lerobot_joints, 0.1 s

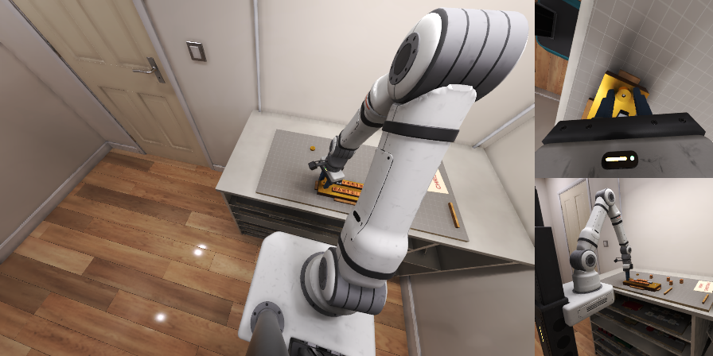R joints -5 28 132 1 21 -118, 444 32 906, 0 1 -100, 85 52 0, 33. Torso joints 557. Base. Camera -9 168 1574, 52 14 -84, 26 -97 0
{"j1.pos": -4.6, "j2.pos": 27.9, "j3.pos": 131.7, "j4.pos": 1.0, "j5.pos": 20.6, "j6.pos": -117.8, "grip.pos": 30, "t1.pos": 557.0, "forward.pos": 0.0, "left.pos": 0.0, "turn_left.pos": 0.0}

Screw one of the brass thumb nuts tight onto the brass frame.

{"j1.pos": -4.6, "j2.pos": 27.8, "j3.pos": 131.9, "j4.pos": 1.2, "j5.pos": 20.1, "j6.pos": -144.2, "grip.pos": 30, "t1.pos": 557.0, "forward.pos": 0.0, "left.pos": 0.0, "turn_left.pos": 0.0}
